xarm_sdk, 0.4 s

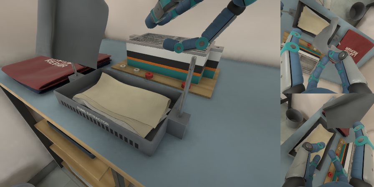R 362 31 220, 31 76 -57, 93 -38 0, 14, tips 0 -15 123, 75 0 122, 0 12 123, -33 0 123. L 445 215 349, -1 -1 -100, -80 60 0, 0, tips 0 9 124, 75 0 122, 0 -3 117, -36 0 123. Base. Head 12 36. Camera 163 18 239, 80 16 -58, 20 -98 0
right.set_servo_cartesian([362.3, 31.0, 220.5, 179.8, -55.2, 68.1])
right.set_gripper_position(93)
right.move_thumb(0.0, -15.4, 123.3)
right.move_index(75.3, 0.0, 122.0)
right.move_middle(0.0, 11.8, 123.1)
right.move_ring(-33.1, 0.0, 122.9)
left.set_servo_cartesian([445.4, 214.5, 348.8, 179.8, -0.6, -126.6])
left.set_gripper_position(0)
left.move_thumb(0.0, 8.7, 123.6)
left.move_index(75.1, 0.0, 121.7)
left.move_middle(0.0, -2.6, 117.1)
left.move_ring(-36.2, 0.0, 123.3)
base.move(0.0, 0.0, 0.0)
head.move(11.5, 35.5)

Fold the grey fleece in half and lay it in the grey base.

right.set_gripper_position(94)
right.move_thumb(0.0, -15.3, 123.4)
right.move_index(75.1, 0.0, 121.8)
right.move_middle(0.0, 11.7, 123.1)
right.move_ring(-33.2, 0.0, 123.1)
left.move_thumb(0.0, 0.6, 119.5)
left.move_index(75.8, 0.0, 121.5)
left.move_middle(0.0, 7.2, 110.5)
left.move_ring(-36.0, 0.0, 123.7)
